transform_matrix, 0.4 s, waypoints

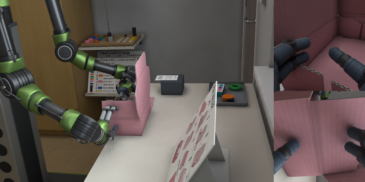R 442 -138 802, 15 99 -2, 0 2 100, 66, tips 0 -38 145, 12 46 146, -12 44 146. L 478 85 799, 57 -81 -11, -82 -55 -18, 26, tips 0 22 145, 12 -21 147, -12 -21 146. Base. Camera 831 -1297 1390, -22 90 -36, 97 21 -8
right matrix: -0.989 -0.001 0.151 0.442 0.151 0.025 0.988 -0.138 -0.005 1.000 -0.024 0.802; gripper: 0.066; thumb: 0.000 -0.038 0.145; index: 0.012 0.046 0.146; middle: -0.012 0.044 0.146
left matrix: -0.091 -0.815 0.572 0.478 -0.194 -0.549 -0.813 0.085 0.977 -0.185 -0.108 0.799; gripper: 0.026; thumb: 0.000 0.022 0.145; index: 0.012 -0.021 0.147; middle: -0.012 -0.021 0.146
base: 0.000 0.000 0.000

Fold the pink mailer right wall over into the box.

right matrix: -0.988 -0.010 0.152 0.442 0.139 0.360 0.923 -0.121 -0.064 0.933 -0.354 0.794; gripper: 0.042; thumb: 0.000 -0.031 0.146; index: 0.012 0.041 0.146; middle: -0.012 0.036 0.146
left matrix: -0.103 -0.813 0.573 0.476 -0.176 -0.552 -0.815 0.083 0.979 -0.184 -0.086 0.791; gripper: 0.024; thumb: 0.000 0.023 0.145; index: 0.012 -0.020 0.147; middle: -0.012 -0.015 0.146
